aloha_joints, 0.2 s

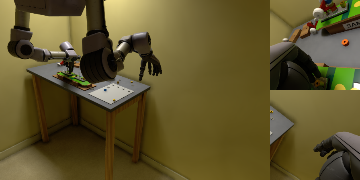R joints -36 30 139 9 -65 24, 306 -329 1006, 0 0 -100, 100 0 0, 96, tips 15 -12 123, 26 105 124, 5 106 125, -16 106 122, -40 102 103. L joints -22 -5 101 -38 -58 51, 318 327 849, -8 9 -99, -74 -67 0, 16, tips 15 -31 124, 22 -62 125, 5 -61 125, -11 -40 65, -27 -38 58. Torso joints 764. Base. Camera -499 -775 1348, 76 48 -43, 57 -82 8
[-0.377, -0.080, 1.766, -0.659, -1.013, 0.895, 0.16, 0.015, -0.031, 0.124, 0.022, -0.062, 0.125, 0.005, -0.061, 0.125, -0.011, -0.040, 0.065, -0.027, -0.038, 0.058, -0.622, 0.516, 2.429, 0.163, -1.128, 0.426, 1.00, 0.015, -0.012, 0.123, 0.026, 0.105, 0.124, 0.005, 0.106, 0.125, -0.016, 0.106, 0.122, -0.040, 0.102, 0.103, 0.764, 0.000, 0.000, 0.000]

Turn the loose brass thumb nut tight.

[-0.376, -0.081, 1.764, -0.661, -1.014, 0.891, 0.17, 0.015, -0.031, 0.124, 0.022, -0.062, 0.125, 0.005, -0.062, 0.125, -0.011, -0.040, 0.066, -0.027, -0.038, 0.059, -0.622, 0.517, 2.429, 0.164, -1.128, 0.426, 1.00, 0.015, -0.012, 0.123, 0.026, 0.105, 0.124, 0.005, 0.106, 0.125, -0.016, 0.106, 0.122, -0.040, 0.102, 0.103, 0.764, 0.000, 0.000, 0.000]
